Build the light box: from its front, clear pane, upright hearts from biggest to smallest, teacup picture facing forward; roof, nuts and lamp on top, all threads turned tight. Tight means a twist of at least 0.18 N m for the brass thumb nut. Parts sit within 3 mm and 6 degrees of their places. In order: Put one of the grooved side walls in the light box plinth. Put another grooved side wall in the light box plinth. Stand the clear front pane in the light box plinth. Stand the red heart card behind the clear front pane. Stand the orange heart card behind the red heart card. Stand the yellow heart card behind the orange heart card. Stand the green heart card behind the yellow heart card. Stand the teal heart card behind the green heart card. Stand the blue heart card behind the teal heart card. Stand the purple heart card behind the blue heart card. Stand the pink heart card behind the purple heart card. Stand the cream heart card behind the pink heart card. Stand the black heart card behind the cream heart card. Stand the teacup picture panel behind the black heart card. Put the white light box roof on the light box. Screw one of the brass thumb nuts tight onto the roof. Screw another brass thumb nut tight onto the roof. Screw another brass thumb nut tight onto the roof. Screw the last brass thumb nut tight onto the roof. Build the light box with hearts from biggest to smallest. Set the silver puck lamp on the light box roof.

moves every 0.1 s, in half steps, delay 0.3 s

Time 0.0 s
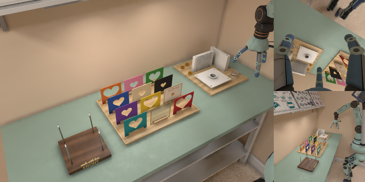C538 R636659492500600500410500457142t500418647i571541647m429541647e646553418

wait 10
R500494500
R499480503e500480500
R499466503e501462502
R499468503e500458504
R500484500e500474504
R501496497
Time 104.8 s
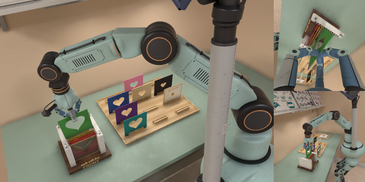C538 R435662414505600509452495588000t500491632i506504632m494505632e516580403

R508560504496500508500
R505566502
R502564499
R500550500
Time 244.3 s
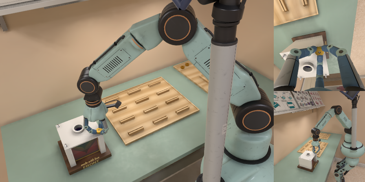C538 R458680413499600501468501405018t500483646i516506646m486510646e529567407

R500498500500598500500i471490482
R498498501500598500500
R498498501500600500500
R500498500500600500500
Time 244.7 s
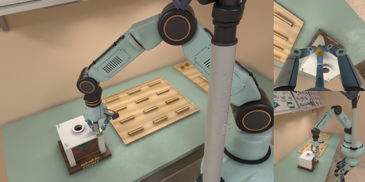C538 R459680413500600501412500452018t500483646i516507646m486510646e528567407

R500498500500600500500i470491482m524481482
R500498500500594500500
R500498500500578500500
R500498500501558502500
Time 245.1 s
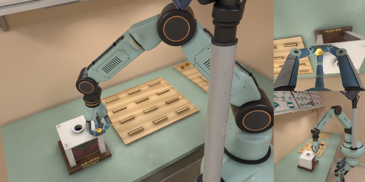C538 R458680413501600501403501524018t500483646i516507646m486510646e528567407

R501498502501552502500
R501498502500550500500i470493482
R501498502500550500500
R500498500500548500500
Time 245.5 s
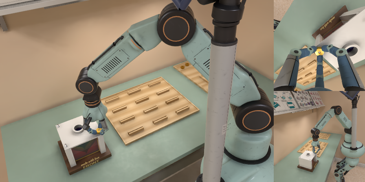C538 R458680413501600501433500574018t500483646i516506646m486510646e528567407

R500498500500548500500i469494481m523479481
R501498502500548500500
R501498502500536500500i468496481m522477481
R500498500500522500500
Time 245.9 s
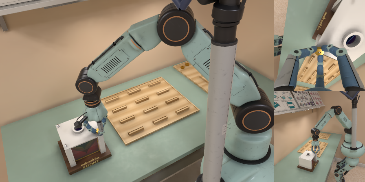C538 R458680413501600500463500593018t500484646i516505646m487512646e528567407

R500498500500518500500i467498482m521476481
R500498500500518500500
R503498501500518500500i467499482m520475482
R500500500500498500500
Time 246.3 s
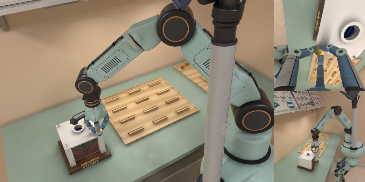C538 R458680413501600500481500598018t500484645i516505646m487512646e528567407

hold
hold
Rt501519489i468500482m520474481
hold
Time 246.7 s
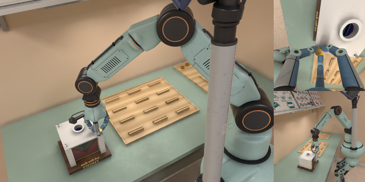C538 R458680413501600500485500599018t500484645i515506646m486512646e527568407

Rt501517491i472496484m518477484
Rt500507497i487500495m509491495
R502498499t500499500i501500500m500501500
R502496499t500497500i502502500m498501500
R501494502t500495500i503503500m496501500
R501478502t500492501i506506500m492501500
R501456504t500493501i506507500m493500500
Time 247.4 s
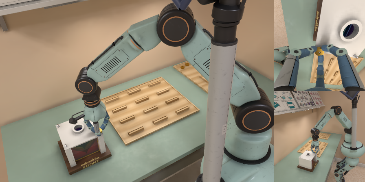C538 R458680413501600500485500599022t500482646i518506646m485514647e528567407

R513446517500496500500i504505500
R524450536500492500500
R539466560500486500500i500501500
R553484579500482500500
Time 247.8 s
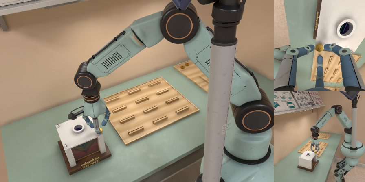C538 R459672414501600500484500599036t500475647i523512646m478514646e532564408

R558498587500478500500
R558508587502474499500
R558514587501472497500
R559518589499470498500m500499500
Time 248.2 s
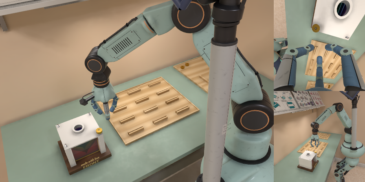C538 R468668427501600500474500596037t500474647i523513646m477514647e538560411

R559522589500470500500
R557524585502470499500
R559524585502466499500
R558524587502466499500
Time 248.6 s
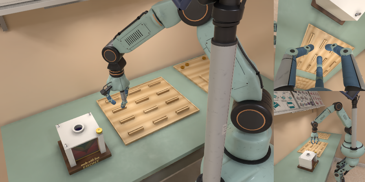C538 R481671446501600499453501589037t500474647i523513646m477513647e544558418

R559524589502466499500
R557524585502466499500
R557524585500464500500
R560526587500464500500
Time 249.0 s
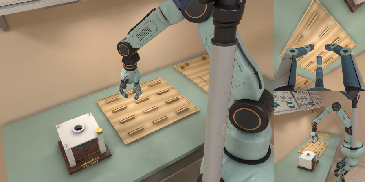C538 R493676465501600500433501574037t500474647i523513646m477513646e548559426

R560526587502464499500
R557526585502464499500
R557526585502464499500
R557526585502464499500
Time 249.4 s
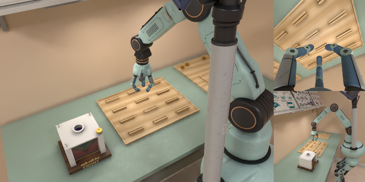C538 R506682484500600500416500555037t500474647i523513646m477513646e551562435

R560528587500466500500
R559528585500466500500
R557530585502468499500
R557530584502468499500
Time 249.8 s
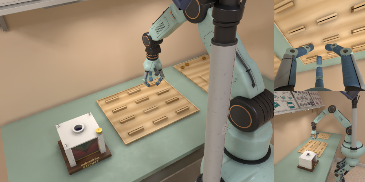C538 R520688505500600500404500527037t500474647i523513646m477513646e555570449

R557530584502470499500
R557528585502470499500
R557528584502472499500
R557530584500474500500
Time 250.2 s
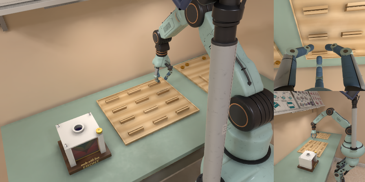C538 R531694521500600500400500506037t500474647i523513646m477513646e559577457

R557530585500476500500
R557528584502478499500
R549524569502482499500
R537520554502486499500
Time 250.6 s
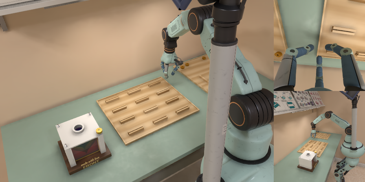C538 R545701542500600499401500483037t500474647i523513646m477513646e565594471

R521512533
hold
R500500500
hold
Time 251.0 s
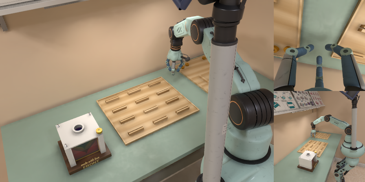C538 R553705554500600499404500473037t500474647i523513646m477513646e570607477

hold
R500500500 B501497500
B504490500
B508482500
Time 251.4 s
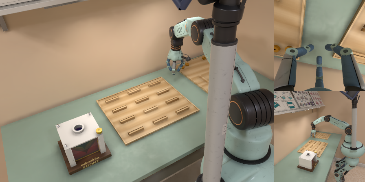C538 R553705554500600500404500473037t500474647i523513646m477513646e570606477

B511476500
B512471500
B513468500
B514468500
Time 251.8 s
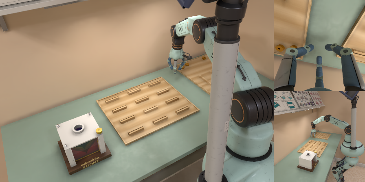C538 R557705559500600500404500473037t500474647i523513646m477513646e572606481

B513471500
B510476500
B507482500
B504490500
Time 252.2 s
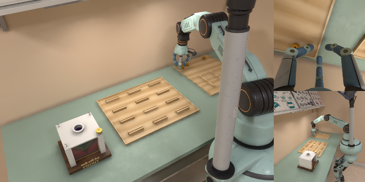C538 R566705571500600500404500473037t500474647i523513646m477513646e581606492

hold
hold
hold
hold
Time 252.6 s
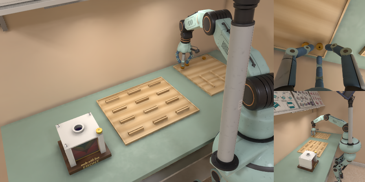C538 R571705576500600500404500473037t500474647i523513646m477513646e587606499

hold
hold
hold
hold
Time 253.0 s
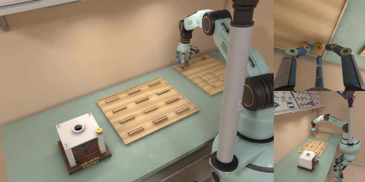C538 R570705576500600500404500473037t500474647i523513646m477513646e586606499

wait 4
R501516502
R501532502
R501538502
R501532502
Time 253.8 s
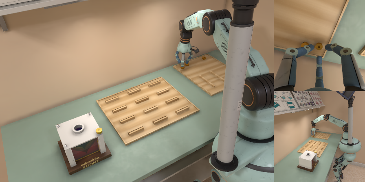C538 R570705576500600500404500473037t500474647i523513646m477513646e586606499

R500518500
hold
hold
R500500500
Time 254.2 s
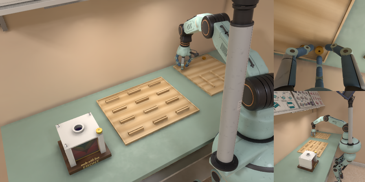C538 R570712576500600500404500473037t500474647i523513646m477513646e586612500

Rt500505500i496498500m504498500
hold
Rt500505500i496498500m504498500
Rt500505500i496498500m504498500
Rt500505500i496498500m504498500
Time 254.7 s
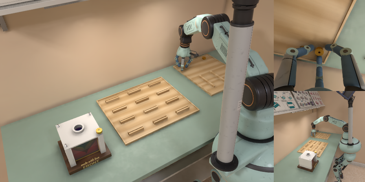C538 R570713576500600500404500473031t500477647i521512646m480512647e586612500

Rt500505500i496498500m504498500
Rt500500499i496497500m500499500
Rt500502499i498499499m502498499
Rt500506497i494496496m507495496
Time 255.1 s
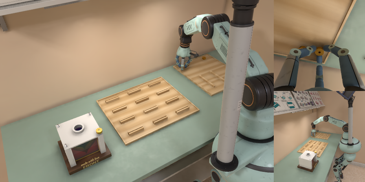C538 R570713576500600500404500473023t500482647i518510647m483510647e586612500

Rt500509497i492496496m510495495
hold
Rt500507497m509495496
Ri493495496
